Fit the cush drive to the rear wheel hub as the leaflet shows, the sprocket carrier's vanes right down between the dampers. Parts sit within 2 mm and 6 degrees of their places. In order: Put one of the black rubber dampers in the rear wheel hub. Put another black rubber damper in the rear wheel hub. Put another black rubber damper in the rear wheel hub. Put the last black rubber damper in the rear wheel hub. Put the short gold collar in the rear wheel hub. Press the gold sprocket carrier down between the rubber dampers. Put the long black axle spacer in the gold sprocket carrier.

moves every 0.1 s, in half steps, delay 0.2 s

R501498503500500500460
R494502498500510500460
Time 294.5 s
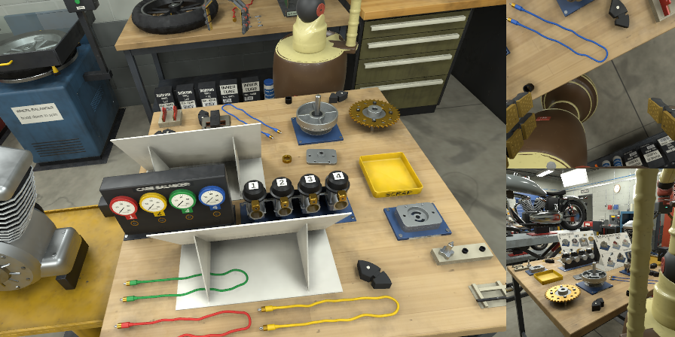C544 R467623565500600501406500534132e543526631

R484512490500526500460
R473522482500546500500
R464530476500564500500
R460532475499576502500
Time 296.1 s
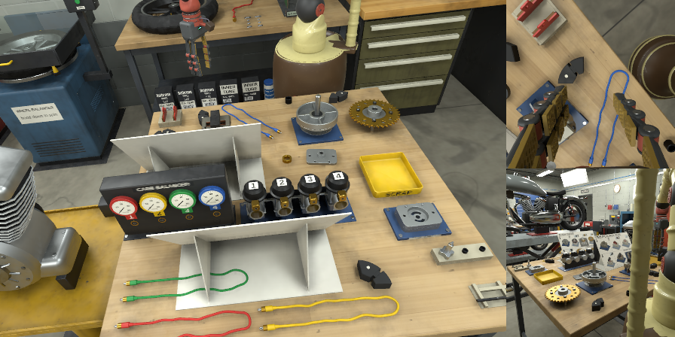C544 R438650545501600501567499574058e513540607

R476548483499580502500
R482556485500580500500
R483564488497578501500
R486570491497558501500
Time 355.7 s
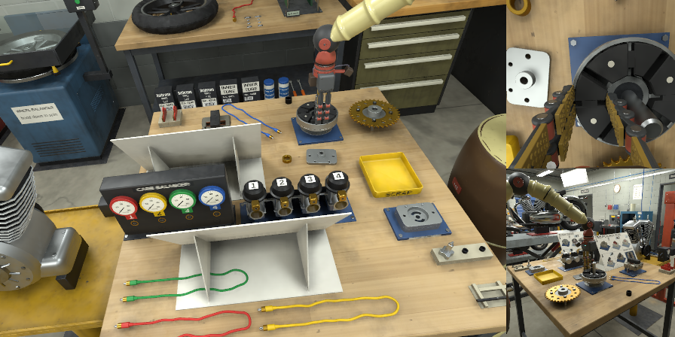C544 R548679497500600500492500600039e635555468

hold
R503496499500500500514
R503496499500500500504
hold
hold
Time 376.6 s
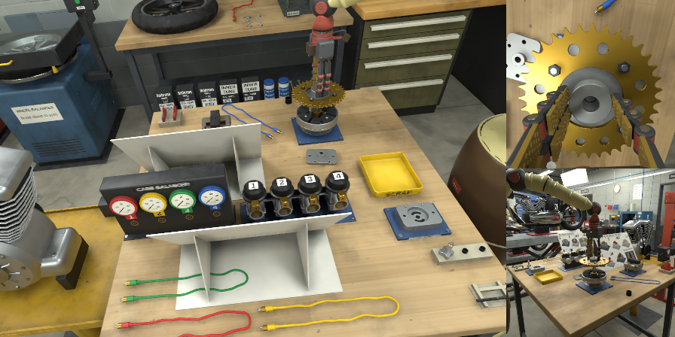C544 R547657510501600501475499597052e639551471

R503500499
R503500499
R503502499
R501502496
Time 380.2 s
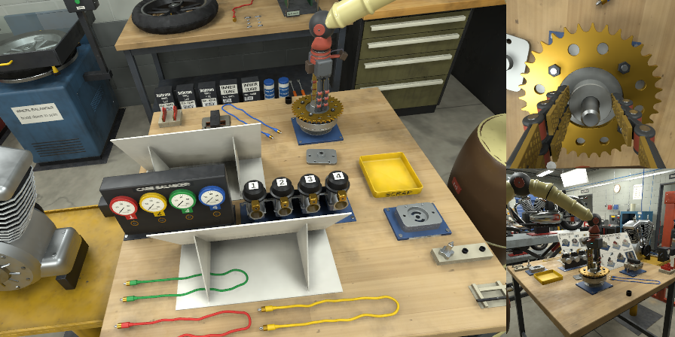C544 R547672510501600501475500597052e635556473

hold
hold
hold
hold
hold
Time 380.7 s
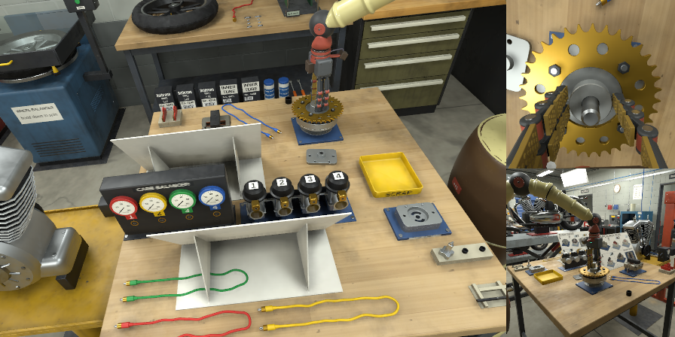C544 R547672510501600501475499597063e635556473

R503494499
R503482499499500502500
R500462500
R492432504
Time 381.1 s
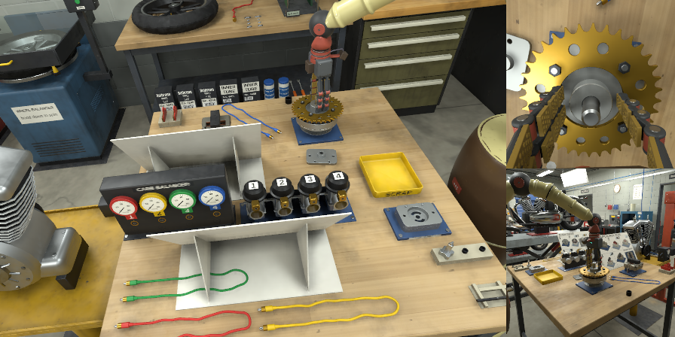C544 R547671510501600500475500597066e635556473

R478414509
R450424520
R430452528
R427478531
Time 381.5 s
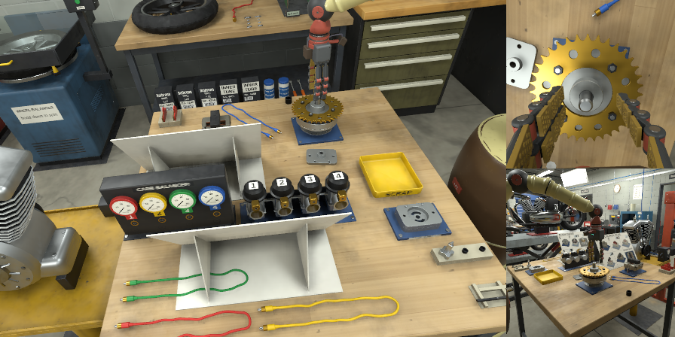C544 R542656512500600501475499597066e634555473

R437490526
R460494517
R480494508
R496494501
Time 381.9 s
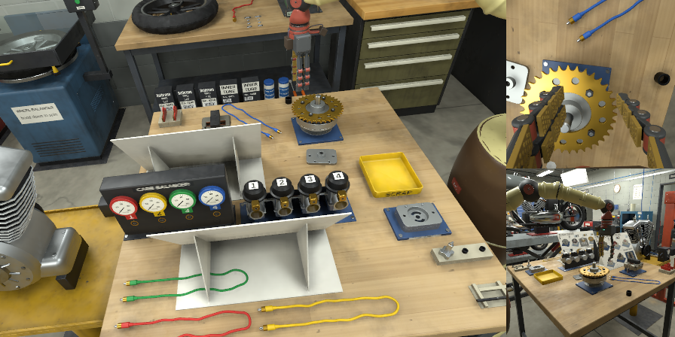C544 R528654518501600500475500597066e624565478

hold
hold
hold
B500498499
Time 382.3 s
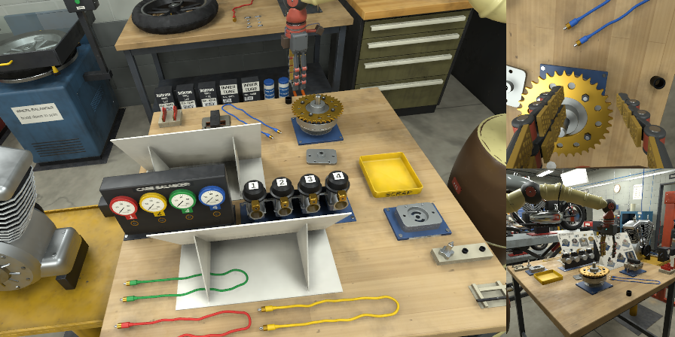C544 R527653518500600500475500597066e623566478

B503489492
B508475482
B511463474
B512459470
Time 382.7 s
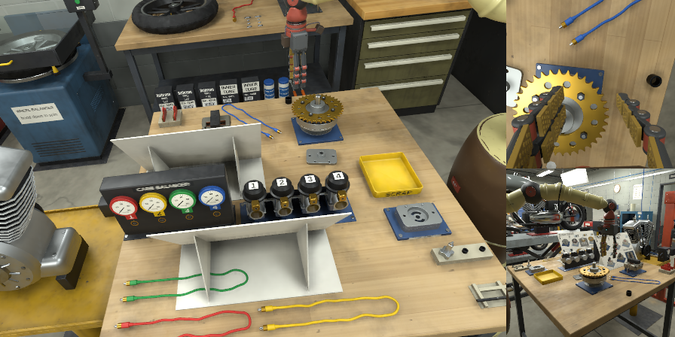C544 R528653526500600501478499597066e623566485

B511463473
B507476482
hold
hold
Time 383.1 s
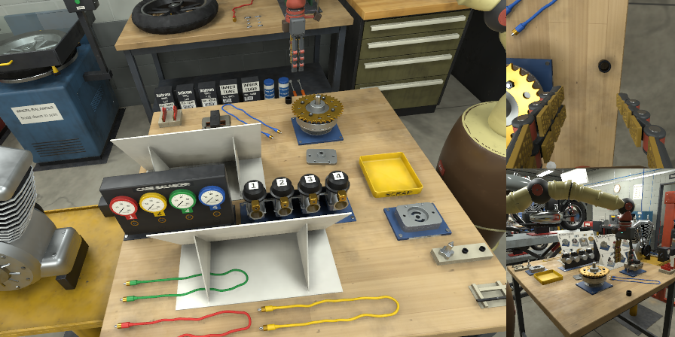C544 R531655558500600499485501599066e623566506

hold
hold
hold
hold
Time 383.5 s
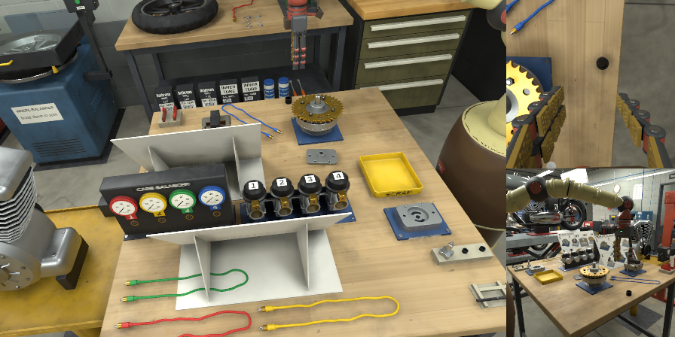C544 R531653555500600501485499599066e623566507

hold
hold
hold
hold
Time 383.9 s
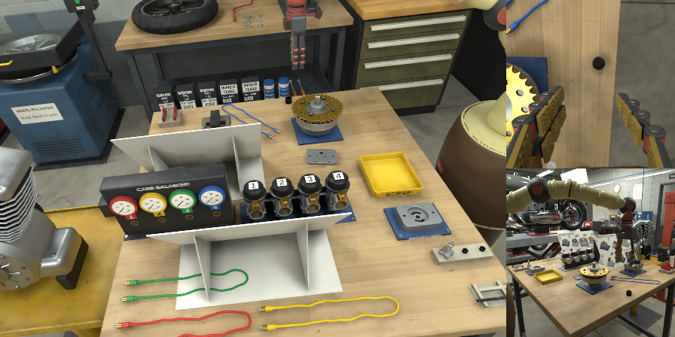C544 R531653557500600500485500599066e623566507

R489508507500500500481
R478524515
R472552518
R475576517
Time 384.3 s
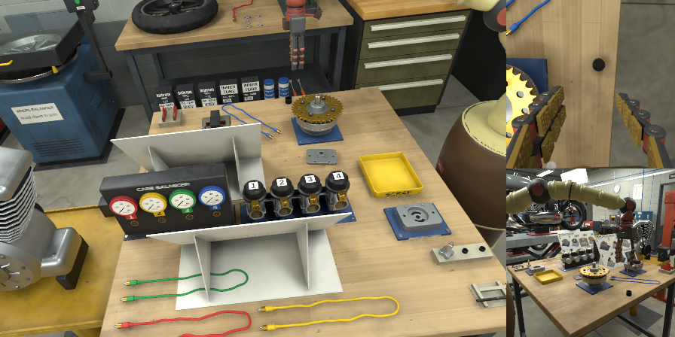C544 R529656558500600500485500599066e621570508

R481588510
R492586506
R498574499
R503558499
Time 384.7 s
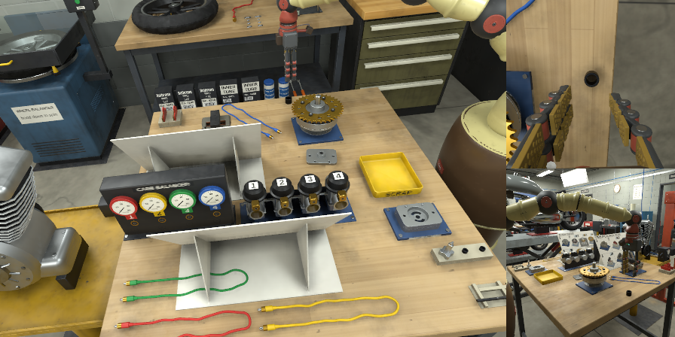C544 R524674561501600500485500599047e615581512

R503538497
R503522497
R501508496
hold
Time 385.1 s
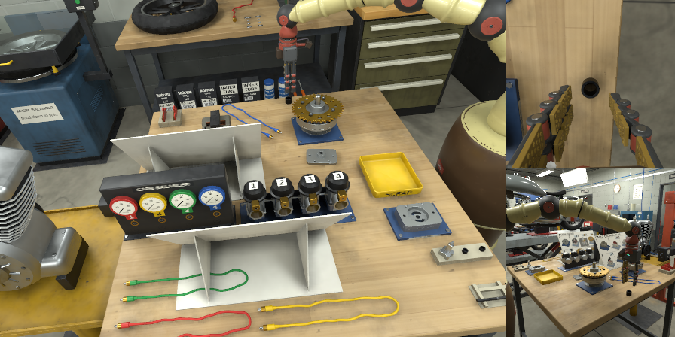C544 R524684561501600500485500599047e614585512

hold
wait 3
R505494498
hold
hold
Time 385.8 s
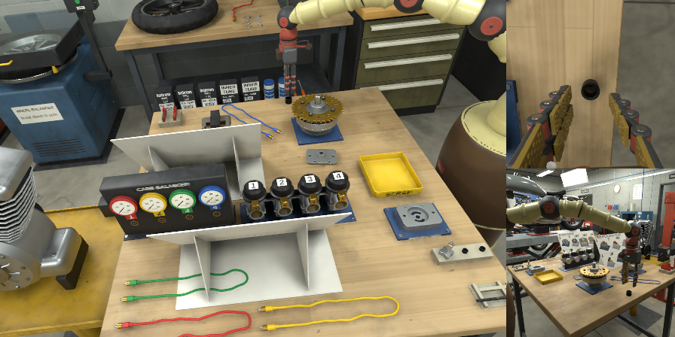C544 R524684561500600500485500599047e614585512

hold
R503516499
R503536499
R503550497
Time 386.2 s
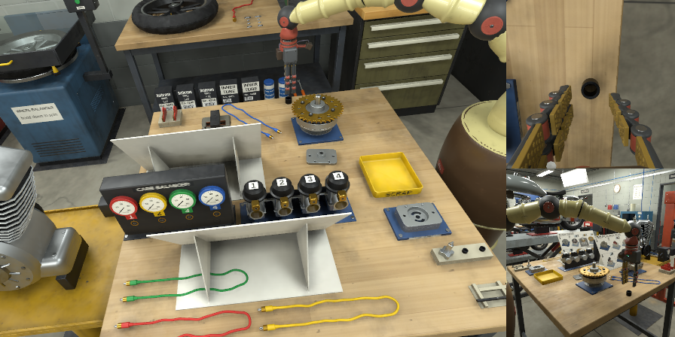C544 R524685561500600500485500599047e614585513

R501544498
R501532496
R501518496
R503506497
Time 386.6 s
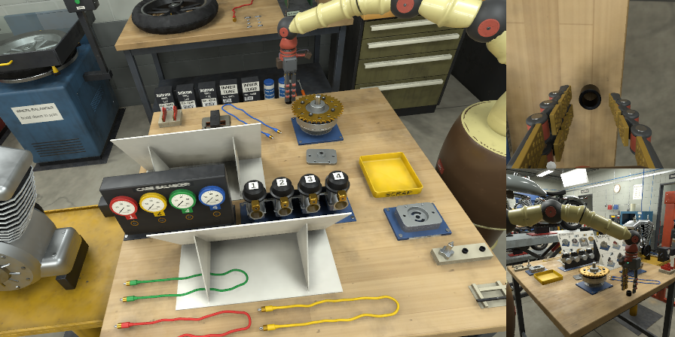C544 R524695561501600500485500599047e612590513

hold
hold
hold
R503496497500500500460
